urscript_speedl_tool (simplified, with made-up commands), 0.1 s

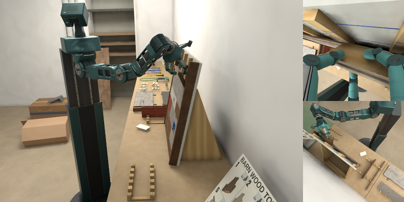R 134 239 1116, 36 81 47, -27 57 -77, 40, tips 0 -29 153, 27 16 152, -21 12 154. Base. Camera 1589, -1 34 94, 100 2 0

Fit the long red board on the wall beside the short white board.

speedl(in_tool([0.016, -0.026, -0.025, 0.08, 0.21, -0.13]), a=5)
rq_move(188)
set_thumb([0.000, 0.000, 0.000])
set_index([-0.019, -0.012, 0.001])
set_middle([0.014, -0.005, -0.003])
set_base([0.000, 0.000, 0.00])
